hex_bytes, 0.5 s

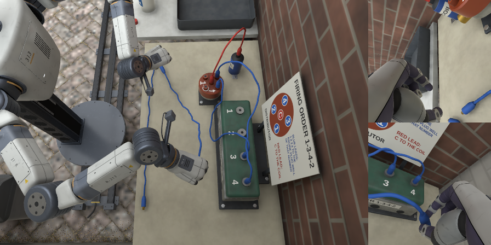R 12 782 147, 10 100 -2, 94 -10 -32, 3, tips 15 34 124, 16 60 125, 6 45 63, -10 43 56, -22 42 51. L -124 898 621, -9 85 52, -90 16 -41, 19, tips 15 -23 125, 15 -71 126, 6 -44 74, -10 -40 66, -21 -39 59. Base. Camera 1031, -3 93 36, 100 3 0

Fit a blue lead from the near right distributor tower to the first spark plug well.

7B2968799800800800FFF80080080080080080080080080080080080080080080085E8179F97B44D89F1CF6800800800800800800800800800800800800800800800800800800
